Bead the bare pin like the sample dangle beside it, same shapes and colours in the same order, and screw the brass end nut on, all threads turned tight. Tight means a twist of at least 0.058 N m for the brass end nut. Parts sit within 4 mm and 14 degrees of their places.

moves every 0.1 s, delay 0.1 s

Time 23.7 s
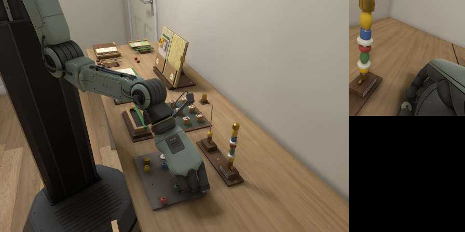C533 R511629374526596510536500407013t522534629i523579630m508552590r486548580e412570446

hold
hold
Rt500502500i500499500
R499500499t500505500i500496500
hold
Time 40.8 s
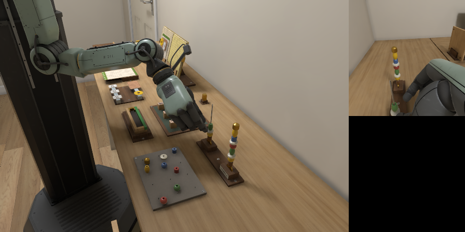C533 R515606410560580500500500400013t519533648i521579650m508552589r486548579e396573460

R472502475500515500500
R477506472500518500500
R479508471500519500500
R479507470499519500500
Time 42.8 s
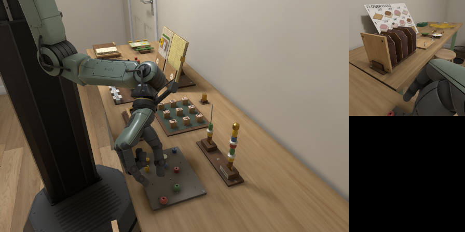C533 R483615365540578453424500435013t519534648i521579650m508552590r486548579e404572455

R513514485
R509515489
R505514494
R502512497
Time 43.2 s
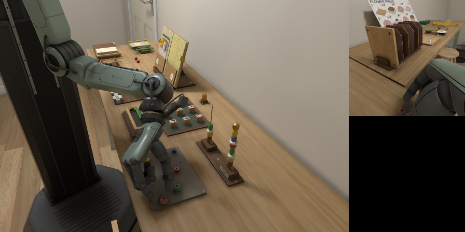C533 R488622360540579453424500435013t519534648i521579650m508552590r486548579e411571451

R501510499
R500507500
hold
hold
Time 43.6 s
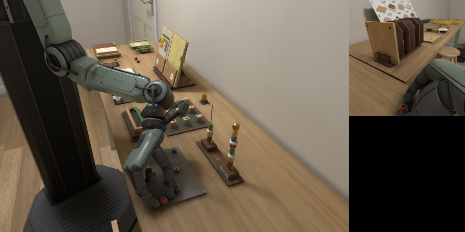C533 R488625359540578453424500435013t520534648i521579650m508552590r486548579e412570450

Rt500501500i500498500
Rt500504500i500495500
hold
Rt499504500i500495500
Rt499504500i500495500
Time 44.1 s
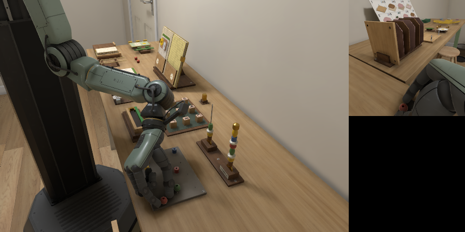C533 R488625359540578453424500435008t520537649i521574650m508552590r486548579e412571450

Rt499504500i500495500
Rt500504500i501494500
Rt499500500i500498500
Rt500505498i501495498m500500499
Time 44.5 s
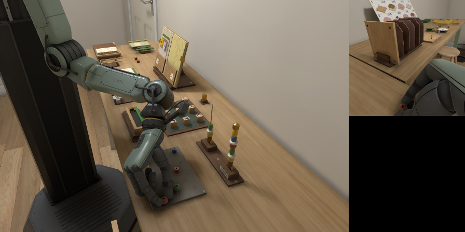C533 R488625359540578453424500435003t520539649i521570651m508552590r486548579e412571450

Rt500509497i501491496m500499496r500500497
R500499500t500508498i501494498r500500496
R500495500t500505499i501496499m500500496
R500489500m500500496r500500496
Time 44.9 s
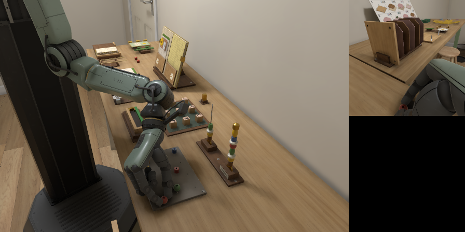C533 R488625359540578453424500435001t519540648i522569650m508552586r486548576e412571450

R500482500i501495498m500500496
R501477502500498500500m500500496r500500497
R504474511500494500500m500500497r500501497
R507473522500489500500
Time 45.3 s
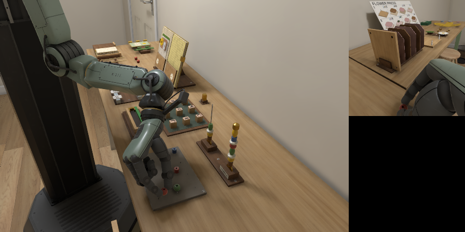C533 R489616360541579454425500433002t519540648i522569650m508552581r486548573e411571450

R510476529500485500500t501506499m500501498r500501498
R510481532500483500500t502507498i501493498m500501498r500501498
R511483533500483500500t502508498i501492498m500501497r500501498
R511483533500483500500t502509497i501491497m500501497r500501498
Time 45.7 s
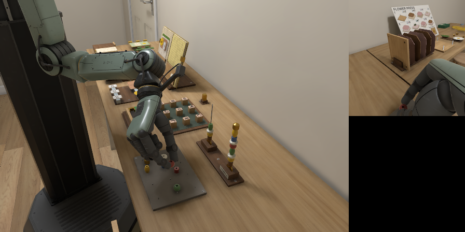C533 R493606374550579464442500418002t520540648i522569650m508553579r486550570e403572456

R511483532500483500500t501510497i501489497r500501498
R511483532500482499500t502512496i502488496r500502499
R511483532500482499500m500500499r500501499
R511482532500483500500
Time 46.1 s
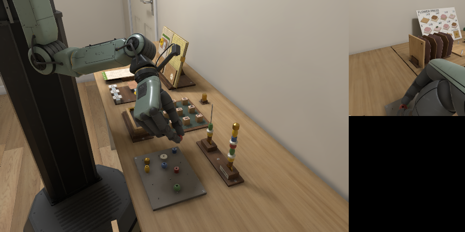C533 R498599389558579479466500406002t520541648i522569650m508554576r486551568e394573460

R513482532500483500500
R514482532501483499500
R518480529501484499500
R522478525500486500500
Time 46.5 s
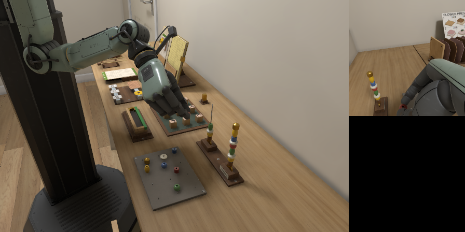C533 R504591404561579494490500400001t520541648i522569650m508554576r486551567e390573461

R522481516500491500500
R518486507501496500500
R511492502t502510498i501490497
Rt501506499i500494498
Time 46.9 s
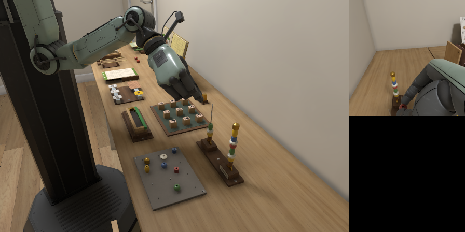C533 R513583411562579501502500400001t520541648i522569650m508554576r486551567e396573460

Rt501505499i500495499m500500501r500500501
Rm500500502
R502500499r500499502
R512501499i501494498
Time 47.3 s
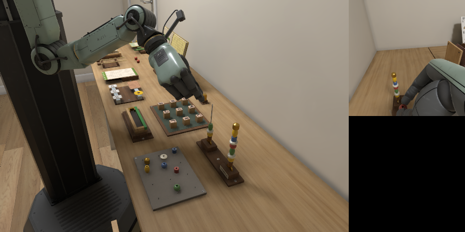C533 R513583410562579501502500400002t520540649i521570651m508554577r486551568e397573460

R521501499
R519505499
R513509499
R506509500
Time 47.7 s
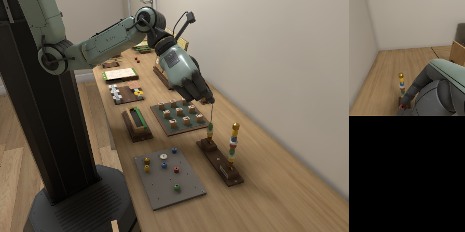C533 R521585410561579501502500400002t520540649i522569650m508554578r486550569e403573458

R501507500
R499508500
R499512500
R500522500
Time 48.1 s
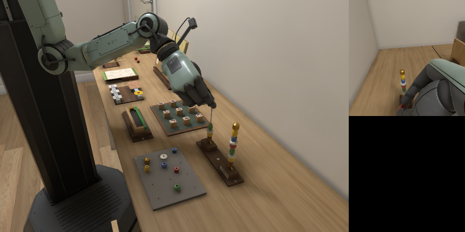C533 R522588410562579501502500400002t520540649i522569650m508554578r486550569e403572458

R500530500
R499531500
R499525500m500499501
R500514500
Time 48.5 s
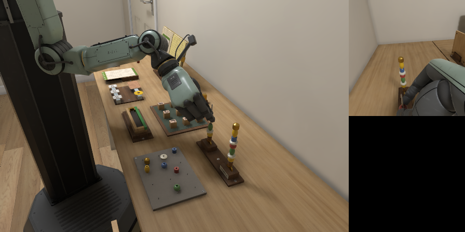C533 R521601410561579501502500400002t520540649i522569650m508554578r486550569e400573459

hold
hold
Ri501495499
Rt501499501i500504501m500500501r500500501
Rt500485503i498521503m500500502r500500502
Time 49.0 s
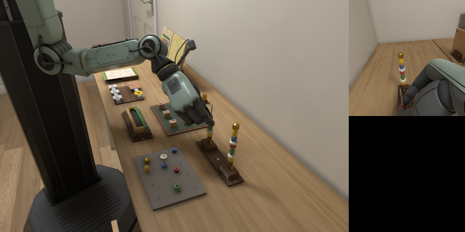C533 R522603410562579501502500400002t520540649i522569650m508553579r486550569e399573459

Rt499466503i497543501m500500502r500499505
Rt499456500i498547498m499499508r500499507
Rt499461496r500499507
Ri501517496m500500507r500499506
